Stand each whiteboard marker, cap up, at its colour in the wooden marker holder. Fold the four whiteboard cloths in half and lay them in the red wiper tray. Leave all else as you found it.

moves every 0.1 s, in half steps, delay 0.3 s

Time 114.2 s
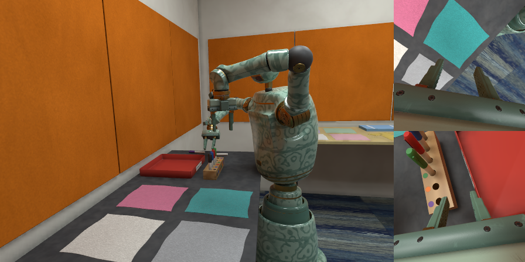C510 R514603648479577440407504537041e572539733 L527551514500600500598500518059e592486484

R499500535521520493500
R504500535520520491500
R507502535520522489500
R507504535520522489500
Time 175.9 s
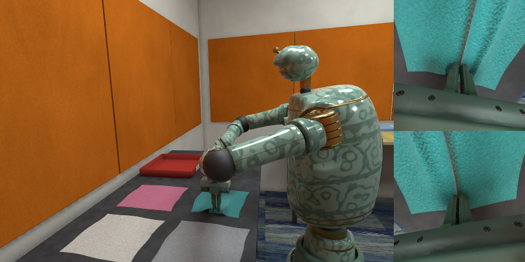C510 R530627537500600500404500527002e562558601 L516627490500600500597500474005e516558420

R501482501 L500482500
R503488500 L501490499
L501496499
R500500500
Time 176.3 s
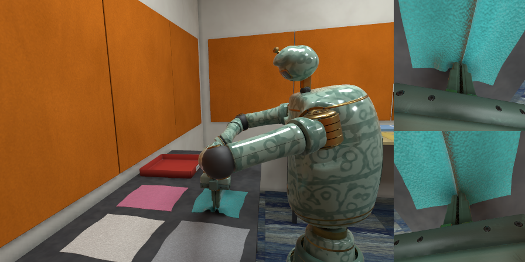C510 R530623537500600500404500526002e561556601 L516623490500600500597500474002e516556419

hold
hold
R501494501 L500494500
R501488501 L500488500
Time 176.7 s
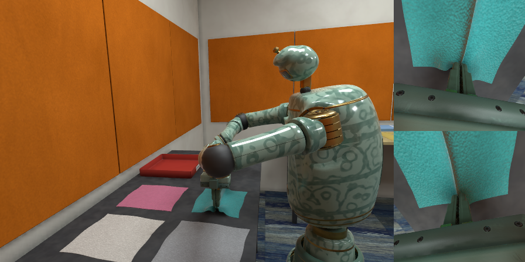C510 R529622537500600500404500527002e561555601 L516622490500600500597500474002e516555419

R500478500 L501478499
R501468499500502500500 L501470499500502500500
R500456500 L501458499
R501448501 L501448499499502499500
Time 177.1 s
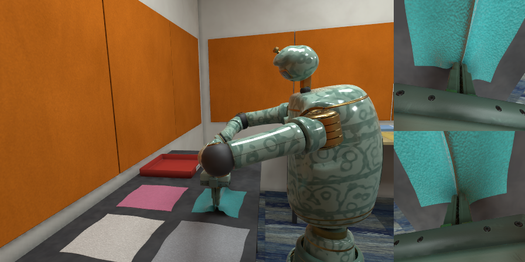C510 R529620537500600500404500527002e561554601 L516621490500600500597500474002e516554419

R501444501 L500442500
R500444500 L500444500
R499444499500502500500 L499444499
R496444499501502501500 L496444499499500501500
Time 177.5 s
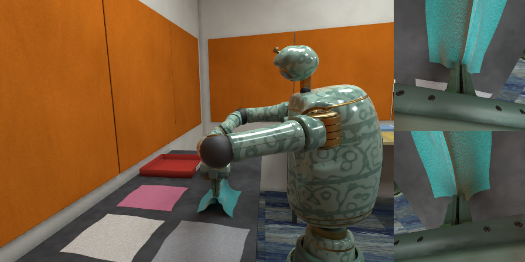C510 R529610537500600499404500527002e561548602 L516611490500600501596500472002e515548419

R489446503503500503500 L490446501500500503500
R480446506501500504500 L483448503501500504500
R475450506503498506500 L475450503501500507500
R469452506503498508500 L469452506503500508500
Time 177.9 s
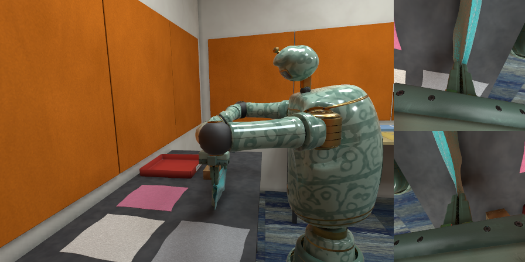C510 R529599537499600500404499528002e560539602 L515600490500600500596500472002e515539419

R462458507503500508500 L465458507501498510500
R458464509503500508500 L459464507501498510500
R452472511504500510500 L453474510501500510500
R446482514504498513500 L451482513503500511500
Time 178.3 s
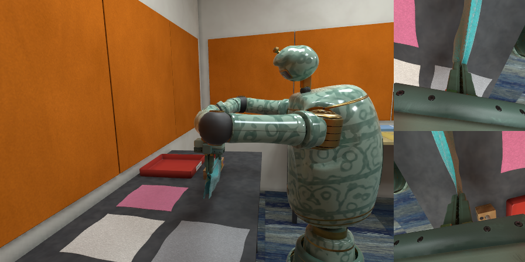C510 R522586538494600501404494527002e560531602 L509587491494600502596506473002e515532418

R445488516503498511500 L446486514503498511500
R446490514503500511500 L446488514503498511500
R446490514504500510500 L448490516503500511500
R445490516503498508500 L446492517504500510500
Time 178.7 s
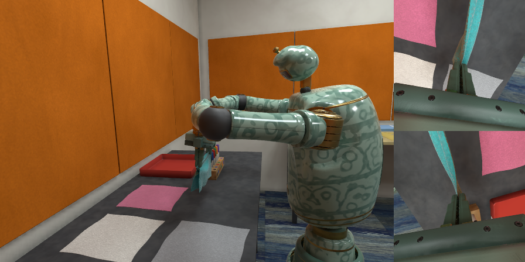C510 R511581541486599503404486526002e559529599 L498582494487599504595514474002e515529420

R445492516501498510500e489518489 L445494516503498508500
R445494519501500510500 L448494516503498508500
R445496519503500508500 L446494517501500510500
R445494516503500508500 L446494517501500510500
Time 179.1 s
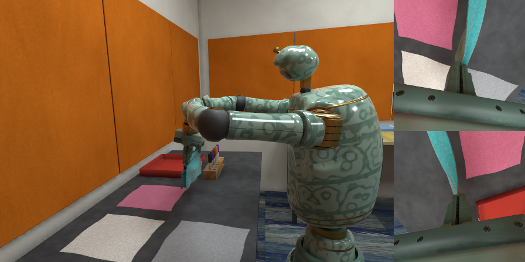C510 R499579544480598505405480525002e557530597 L486580497480598506595520475002e514531424

R445496516503500508500 L446494517504498510500
R446498517503498508500 L448496519504500510500
R446498517503498508500 L446498517503500508500
R448498516501500510500 L449498517501498507500
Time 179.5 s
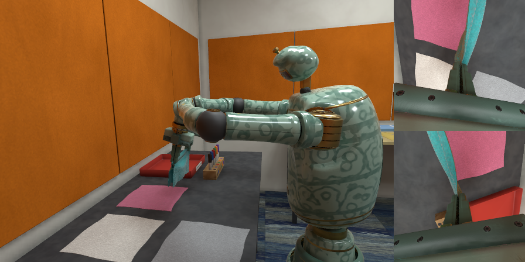C510 R486578548475597506407474525002e554533593 L474579500475596507593526476002e513532429

R456498513503500508500 L456496516501500507500
R465498513503500506500 L466498514501500507500
R476498507501500504500 L477498509
R487498504 L487498504501500504500
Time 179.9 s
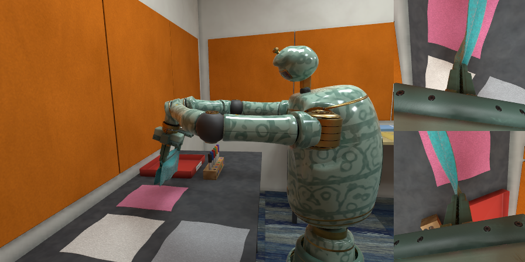C510 R474578551469595508408468524002e551535588 L462578504470595508592531477002e513534436

R496498501
hold
hold
hold
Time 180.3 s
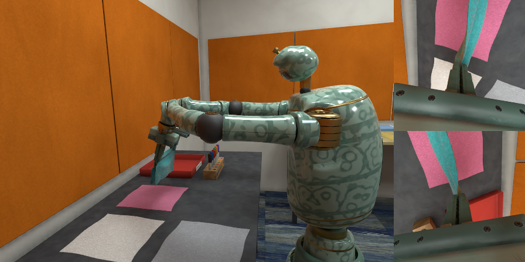C510 R469578553467594508409466523002e549536585 L457578506467594508591534477002e513535440

hold
hold
hold
hold
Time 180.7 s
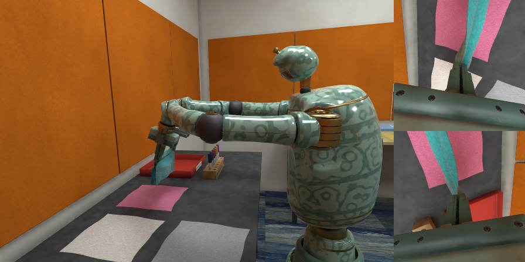C510 R469578553467594508409466523002e549536585 L457578506467594509591534477002e513535440

hold
hold
hold
hold
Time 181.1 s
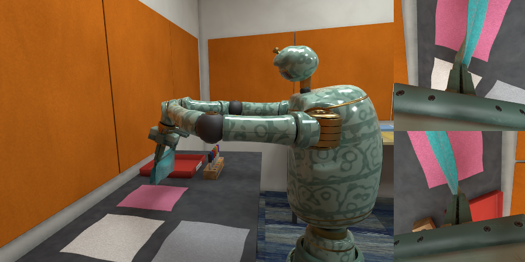C510 R469578553467594508409466523002e549536585 L457578506467594509591534477002e513535440

hold
hold
hold
hold
